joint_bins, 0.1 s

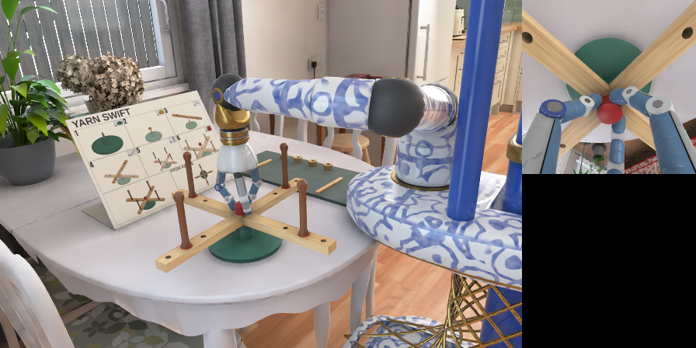R joints 77 -77 87 105 76 90 165, 341 350 92, -1 0 -100, -97 -22 1, 24, tips 0 -19 146, 18 -1 143, -9 21 145. Torso joints 461. Base. Camera -236 958 499, 60 -71 -37, -78 -63 -6

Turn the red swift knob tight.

129 124 124 128 131 133 127 18 127 123 131 136 123 130 124 139 133 129 128 128 128
